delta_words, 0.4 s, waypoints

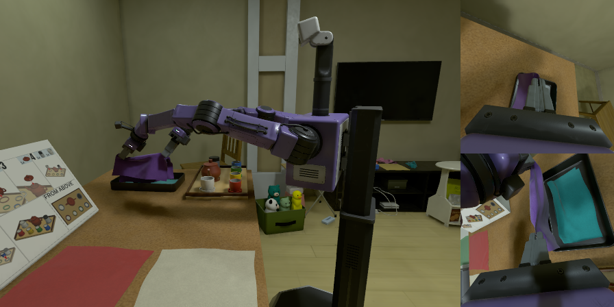R -277 244 1075, -59 77 -25, 10 38 92, 2. L -467 251 1094, -67 67 32, 10 -34 93, 2. Base. Camera 410, 0 22 98, 100 1 0

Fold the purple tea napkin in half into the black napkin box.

R down 10 near 4 tipnear 1 tipleft 1 open 1 L left 2 down 14 near 4 tipnear 1 open 1 B500500500
